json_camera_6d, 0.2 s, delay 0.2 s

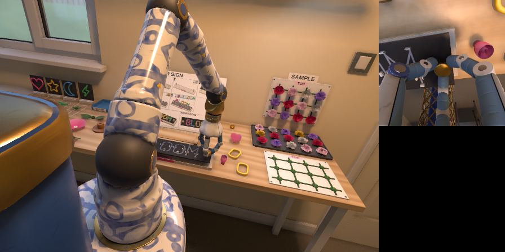R 75 105 853, -8 87 48, 62 42 -66, 19, tips 0 -16 146, 17 6 146, -15 12 146. Base. Camera 550, 8 -87 -48
{"arm": {"position": [0.075, 0.105, 0.853], "rotation": [0.777, -0.246, 0.580, 0.624, 0.421, -0.658], "gripper": 0.019, "thumb": [0.000, -0.016, 0.146], "index": [0.017, 0.006, 0.146], "middle": [-0.015, 0.012, 0.146]}, "base": [0.000, 0.000, 0.000]}

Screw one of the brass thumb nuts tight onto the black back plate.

{"arm": {"position": [0.075, 0.104, 0.853], "rotation": [0.839, -0.197, 0.507, 0.537, 0.449, -0.714], "gripper": 0.004, "thumb": [0.000, -0.002, 0.138], "index": [-0.006, 0.000, 0.134], "middle": [0.001, -0.007, 0.133]}, "base": [0.000, 0.000, 0.000]}
